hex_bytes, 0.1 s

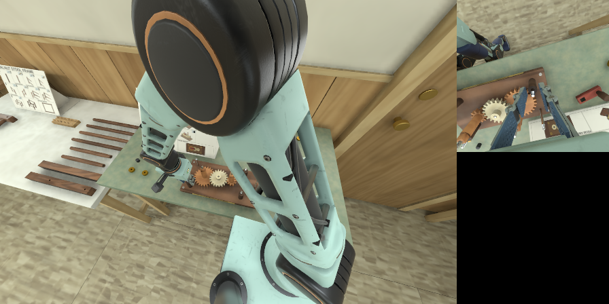R -177 606 273, 4 99 14, -97 0 23, 32. Base. Camera 692, 0 82 57, 100 0 0

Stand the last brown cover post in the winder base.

7947FD7467F37FE7C8C4F800800800
